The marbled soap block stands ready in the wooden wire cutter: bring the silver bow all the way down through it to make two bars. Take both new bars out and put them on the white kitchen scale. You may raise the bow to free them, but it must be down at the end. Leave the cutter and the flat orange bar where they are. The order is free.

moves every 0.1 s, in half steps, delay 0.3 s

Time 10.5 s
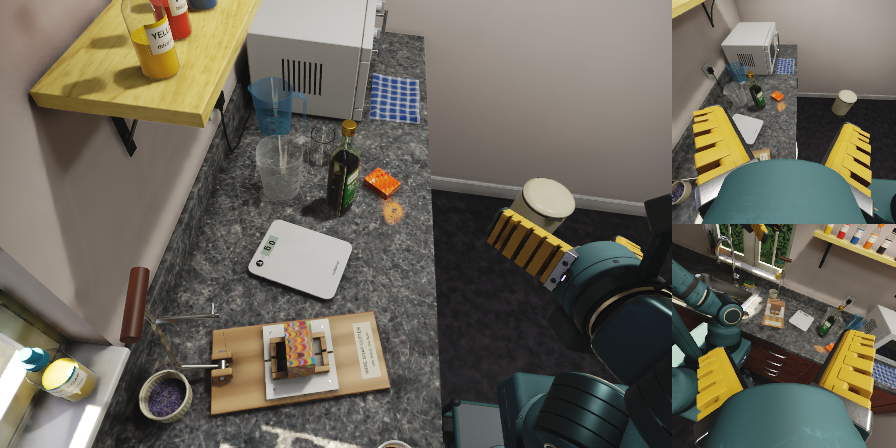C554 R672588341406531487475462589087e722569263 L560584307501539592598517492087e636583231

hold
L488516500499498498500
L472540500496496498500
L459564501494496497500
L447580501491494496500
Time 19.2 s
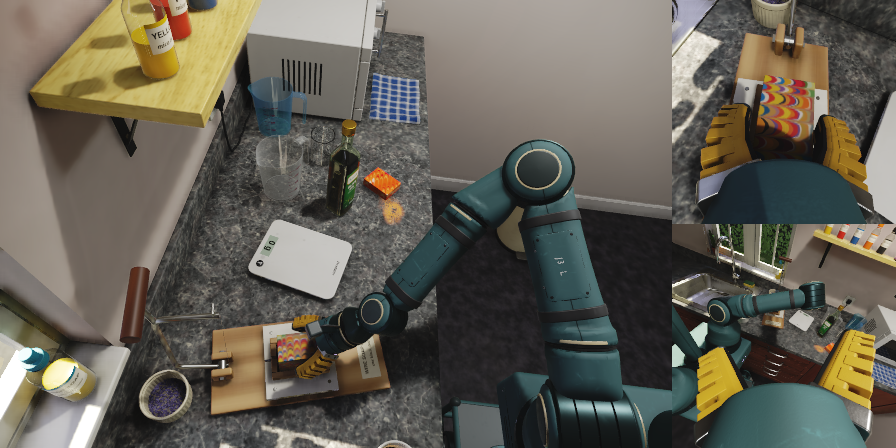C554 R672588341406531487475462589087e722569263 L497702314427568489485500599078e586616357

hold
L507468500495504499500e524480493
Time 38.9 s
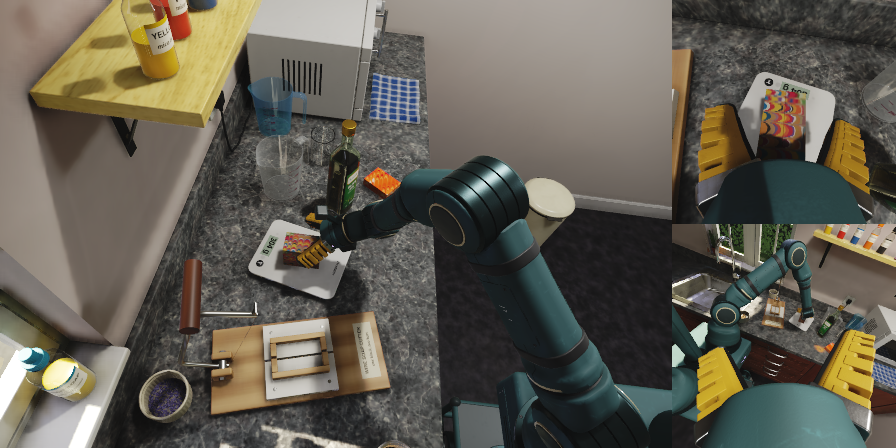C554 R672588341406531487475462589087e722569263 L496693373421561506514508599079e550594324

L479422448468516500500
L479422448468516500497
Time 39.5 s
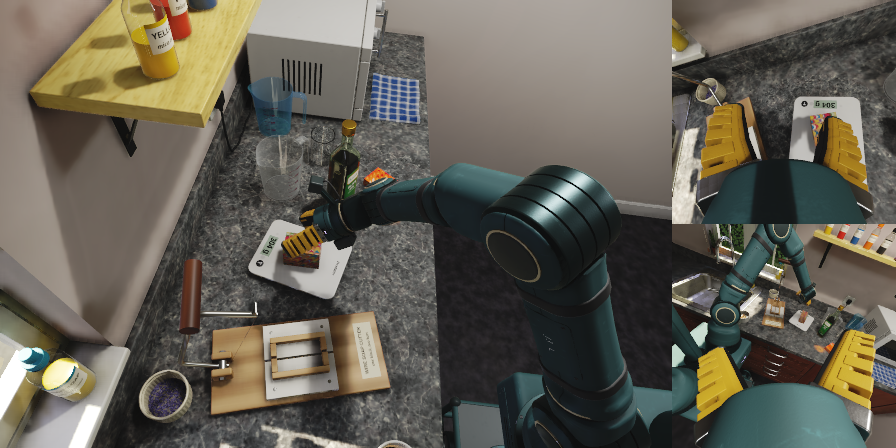C554 R672588341406531487475462589087e722569263 L491668359422562501530537588071e556580306

L479420448468516500500
L478420446469514499496
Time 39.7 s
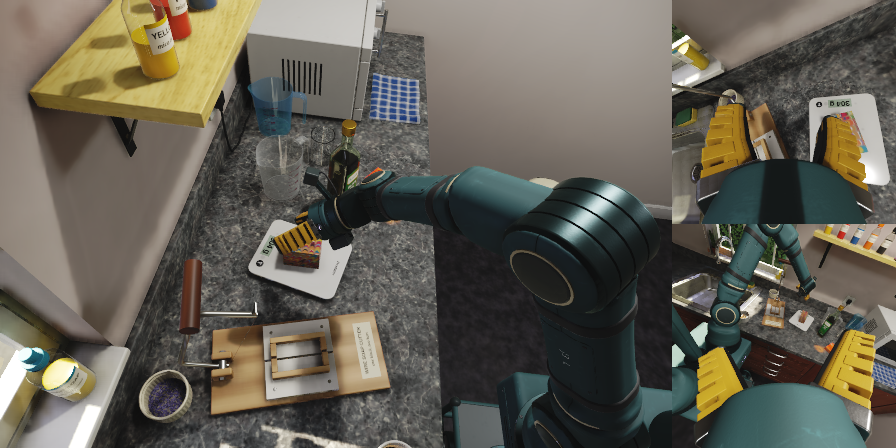C554 R672588341406531487475462589087e722569263 L488657352422563498537549579069e559574295

L476420442469516499500
L473422442470516501497
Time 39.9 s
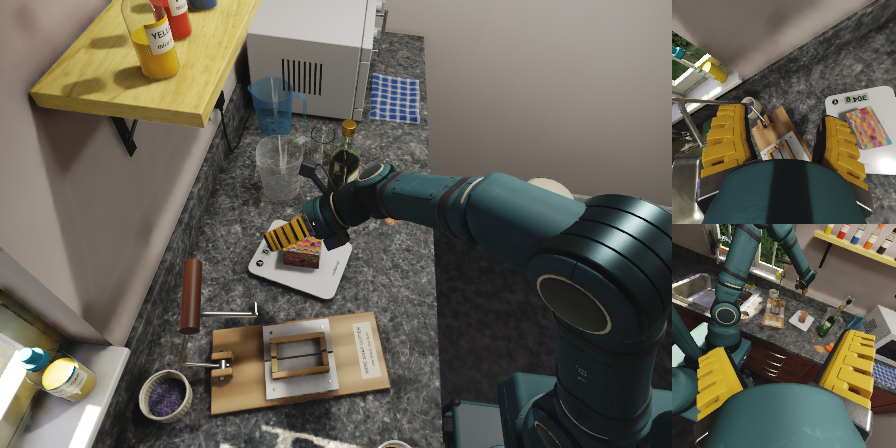C554 R672588341406531487475462589087e722569263 L486648346422562496542558570067e562572288

L469434442470516501500
L465448444469516499500
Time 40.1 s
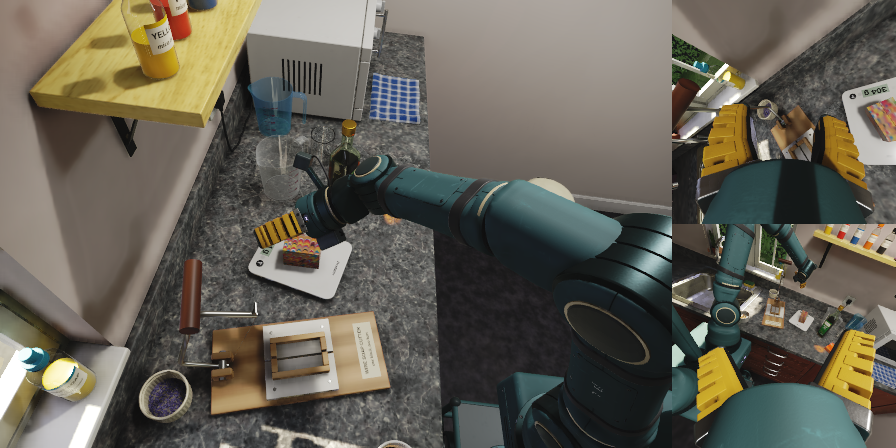C554 R672588341406531487475462589087e722569263 L483639340422562493547565560064e565570282

L463466448469516499500
L461480449469516499500
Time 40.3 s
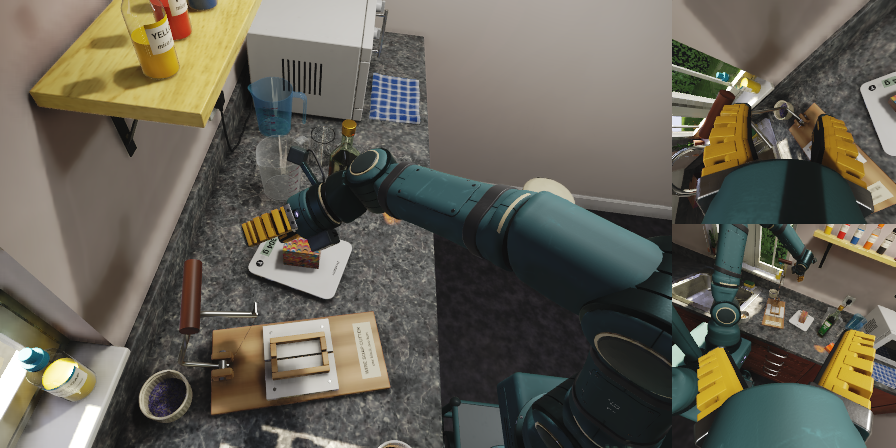C554 R672588341406531487475462589087e722569263 L480631333421561491550571550062e567569277

L450494450469516499500
L439506447470516501497
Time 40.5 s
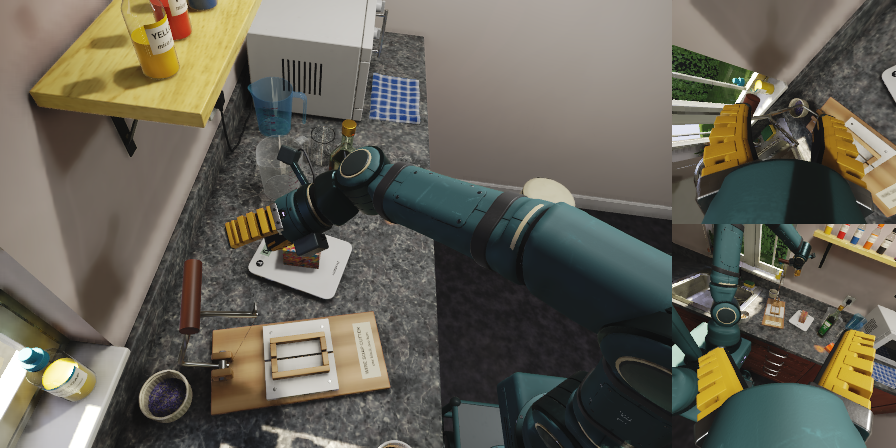C554 R672588341406531487475462589087e722569263 L476627327421560489553576538062e568568274

L437522463477514500500
L439532475481510499460
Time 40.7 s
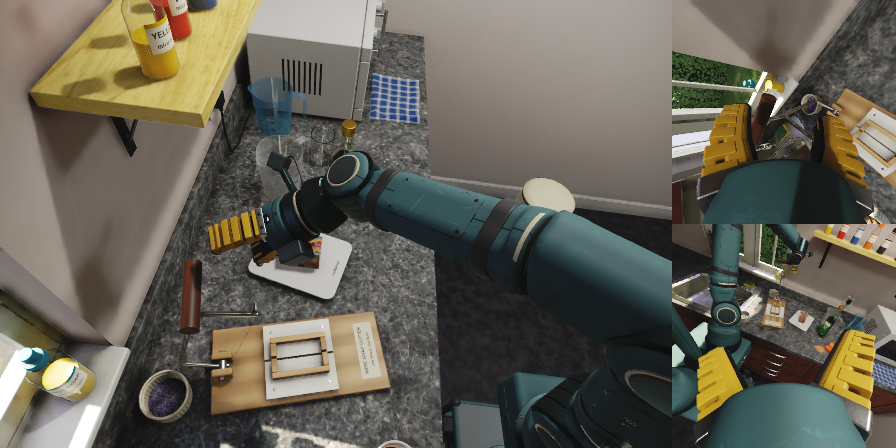C554 R672588341406531487475462589087e722569263 L471626322421559487555579525062e568568274

L450532490489506502460
L462526494497502502472
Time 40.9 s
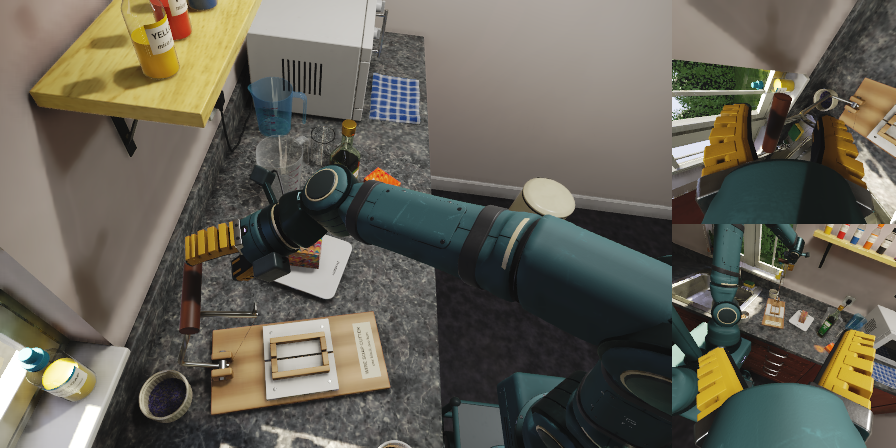C554 R672588341406531487475462589087e722569263 L464629317420558486557581515062e566569277

L480516498500500500500
hold
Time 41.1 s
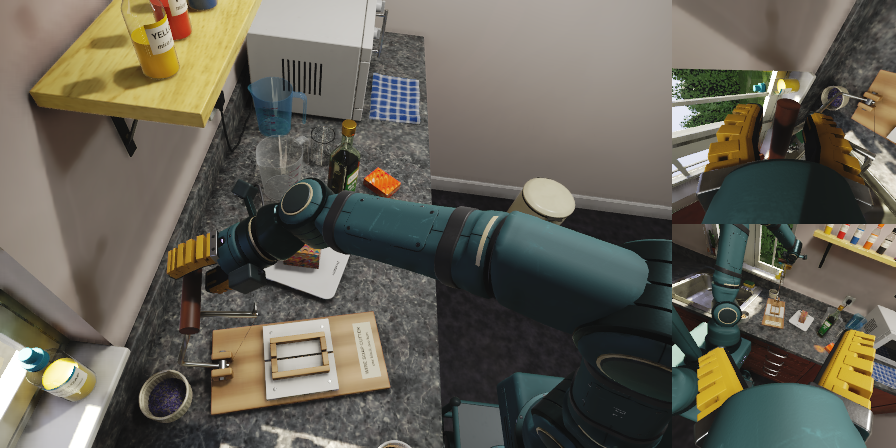C554 R672588341406531487475462589087e722569263 L458632315419557485557582510025e563571281

hold
L524508505499498498490
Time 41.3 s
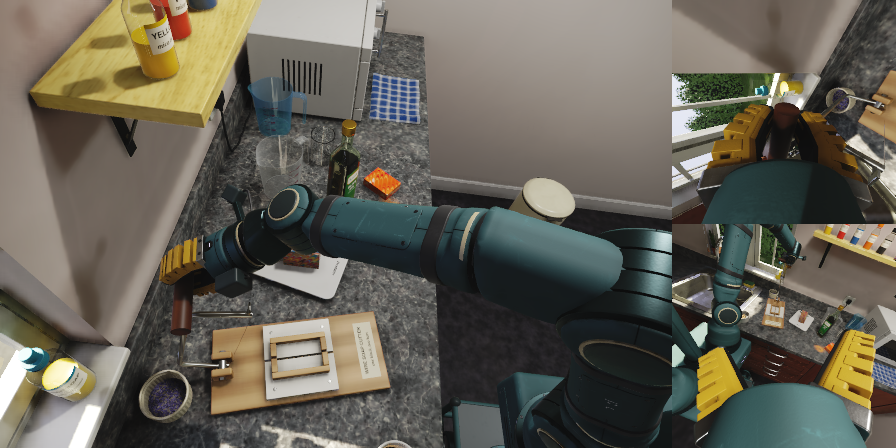C554 R672588341406531487475462589087e722569263 L455632315419557485556582509024e561571282

L553504511
L575510514498496497500
